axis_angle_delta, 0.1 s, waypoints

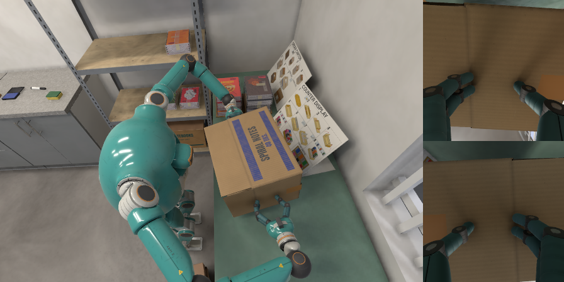R 479 -218 214, -14 95 -29, -97 -19 -16, 61, tips 0 -40 146, 12 38 146, -12 37 146. L 422 165 213, 14 -99 1, 98 14 17, 63, tips 0 41 146, 12 -40 147, -12 -38 147. Base. Camera 315 -542 1015, -4 63 -78, 100 -5 -9

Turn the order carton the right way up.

right position: -0.8 0.6 -0.1; rotation: -0.13 0.99 -0.05 9.2; gripper: 6.2; thumb: 0.0 0.1 0.0; index: 0.0 0.0 0.0; middle: 0.0 0.3 0.0
left position: 0.0 -0.5 0.0; rotation: -0.17 0.98 -0.10 9.9; gripper: 6.5; thumb: 0.0 0.2 0.1; index: 0.0 0.1 0.0; middle: 0.0 -0.1 0.0
base: 0.0 0.0 0.0
